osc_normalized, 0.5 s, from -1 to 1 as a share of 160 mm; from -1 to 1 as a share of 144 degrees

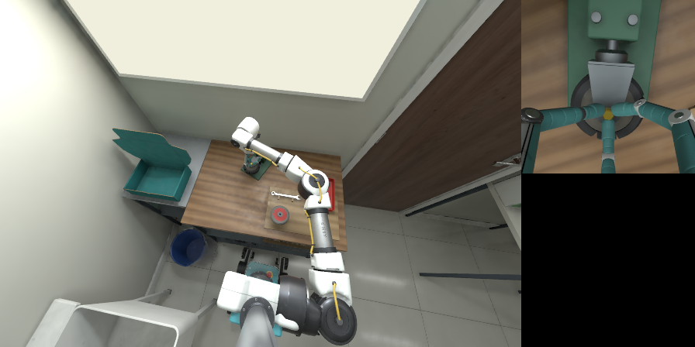R 628 193 104, 0 0 -100, -74 -67 0, 8, tips 0 -11 199, 9 5 199, -9 5 200. Camera 108 14 969, 47 11 -87, 23 -97 0

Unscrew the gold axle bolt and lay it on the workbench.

[0.001, 0.005, 0.171, 0.000, 0.000, 0.000, 1.00, 0.000, 0.000, 0.000, 0.000, 0.000, 0.000, 0.000, 0.000, 0.000]
